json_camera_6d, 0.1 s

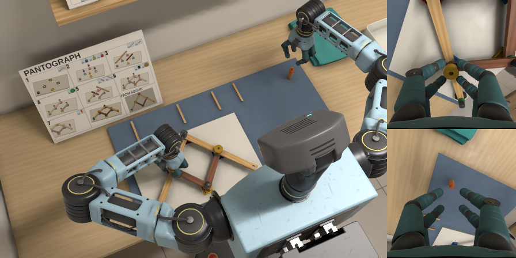R 364 -260 1529, 1 45 89, 73 61 -32, 28, tips 19 -22 131, 19 23 131, -19 23 131, -19 -23 131. L -71 126 1432, 1 44 90, 84 48 -25, 19, tips 18 17 131, 19 -18 131, -19 -18 131, -19 18 131. Base. Camera 2242, -1 -44 -90
{"right": {"position": [0.364, -0.260, 1.529], "rotation": [0.687, -0.654, 0.317, 0.727, 0.610, -0.316], "gripper": 0.028, "thumb": [0.019, -0.022, 0.131], "index": [0.019, 0.023, 0.131], "middle": [-0.019, 0.023, 0.131], "ring": [-0.019, -0.023, 0.131]}, "left": {"position": [-0.071, 0.126, 1.432], "rotation": [0.539, -0.759, 0.365, 0.842, 0.478, -0.248], "gripper": 0.019, "thumb": [0.018, 0.017, 0.131], "index": [0.019, -0.018, 0.131], "middle": [-0.019, -0.018, 0.131], "ring": [-0.019, 0.018, 0.131]}, "base": [0.000, 0.000, 0.000]}

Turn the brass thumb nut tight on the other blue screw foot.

{"right": {"position": [0.364, -0.260, 1.529], "rotation": [0.687, -0.654, 0.317, 0.727, 0.610, -0.316], "gripper": 0.029, "thumb": [0.019, -0.022, 0.131], "index": [0.019, 0.022, 0.131], "middle": [-0.019, 0.023, 0.131], "ring": [-0.019, -0.022, 0.131]}, "left": {"position": [-0.072, 0.126, 1.432], "rotation": [-0.076, -0.895, 0.439, 0.997, -0.075, 0.020], "gripper": 0.019, "thumb": [0.018, 0.018, 0.131], "index": [0.019, -0.018, 0.131], "middle": [-0.019, -0.018, 0.131], "ring": [-0.019, 0.018, 0.131]}, "base": [0.000, 0.000, 0.000]}
